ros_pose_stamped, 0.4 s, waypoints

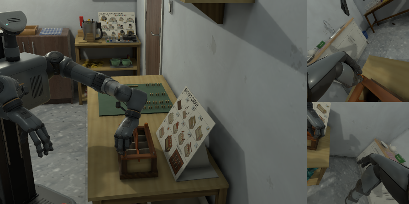R 533 -336 274, 0 0 -100, 100 0 0, 96, tips 17 -13 122, 29 106 123, 6 107 125, -18 107 121. L 677 -28 136, 2 -5 -100, -13 99 -5, 4, tips 16 -37 123, 24 -55 124, 6 -60 124, -13 -41 61. Base. Camera 1363 -1010 879, -45 80 -40, 87 49 2
right_pose: {position: {x: 0.5329, y: -0.3357, z: 0.2740}, orientation: {x: 0.707, y: 0.707, z: 0.000, w: 0.000}}
right_gripper: {position: 0.0960}
right_thumb: {thumb_x: 0.0168, thumb_y: -0.0127, thumb_z: 0.1219}
right_index: {index_x: 0.0291, index_y: 0.1060, index_z: 0.1235}
right_middle: {middle_x: 0.0056, middle_y: 0.1070, middle_z: 0.1246}
right_ring: {ring_x: -0.0180, ring_y: 0.1068, ring_z: 0.1211}
left_pose: {position: {x: 0.6772, y: -0.0282, z: 0.1360}, orientation: {x: -0.066, y: 0.997, z: -0.025, w: 0.011}}
left_gripper: {position: 0.0044}
left_thumb: {thumb_x: 0.0164, thumb_y: -0.0366, thumb_z: 0.1231}
left_index: {index_x: 0.0242, index_y: -0.0547, index_z: 0.1243}
left_middle: {middle_x: 0.0056, middle_y: -0.0604, middle_z: 0.1243}
left_ring: {ring_x: -0.0133, ring_y: -0.0413, ring_z: 0.0606}
base: {forward: 0.0000, left: 0.0000, turn_left: 0.000}

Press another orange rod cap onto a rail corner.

right_pose: {position: {x: 0.5344, y: -0.3356, z: 0.2734}, orientation: {x: 0.707, y: 0.707, z: 0.000, w: 0.000}}
left_pose: {position: {x: 0.6785, y: -0.0266, z: 0.1278}, orientation: {x: -0.067, y: 0.998, z: -0.022, w: 0.007}}
left_gripper: {position: 0.0000}
left_thumb: {thumb_x: 0.0175, thumb_y: -0.0425, thumb_z: 0.1211}
left_index: {index_x: 0.0243, index_y: -0.0532, index_z: 0.1235}
left_middle: {middle_x: 0.0056, middle_y: -0.0562, middle_z: 0.1232}
